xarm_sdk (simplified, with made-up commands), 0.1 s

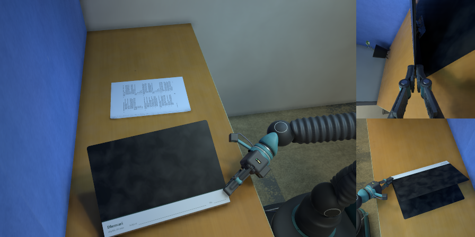R 495 63 788, 80 52 -31, 3 -55 -84, 2. Camera 706 507 1540, -11 -70 -71, -99 16 0
arm.set_servo_cartesian([494.7, 63.1, 787.8, -110.4, -26.7, -47.6])
arm.set_gripper_position(21)

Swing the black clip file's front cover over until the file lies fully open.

arm.set_servo_cartesian([493.0, 72.2, 793.2, -119.8, -40.4, -40.6])
arm.set_gripper_position(0)
